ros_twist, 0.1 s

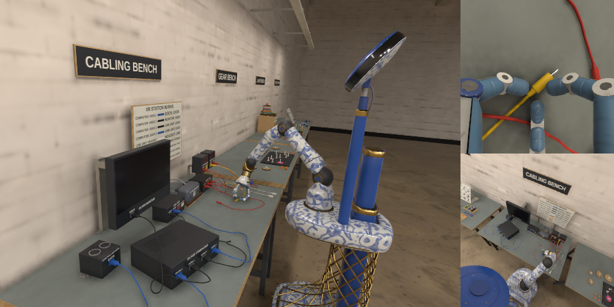R 532 -20 11, 14 52 -84, 94 19 27, 24, tips 0 -20 132, 17 10 132, -17 10 133. Base. Camera 96 1527 702, 30 -92 -24, -95 -32 6

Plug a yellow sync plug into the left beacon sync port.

twist: {linear: {x: 0.001, y: -0.002, z: -0.022}, angular: {x: 0.00, y: 0.00, z: 0.00}}
gripper: {position: 0.024}
thumb: {thumb_x: 0.000, thumb_y: 0.000, thumb_z: 0.000}
index: {index_x: 0.000, index_y: 0.000, index_z: 0.000}
middle: {middle_x: 0.000, middle_y: 0.000, middle_z: 0.000}
cmd_vel: {linear: {x: 0.000, y: 0.000}, angular: {z: 0.00}}
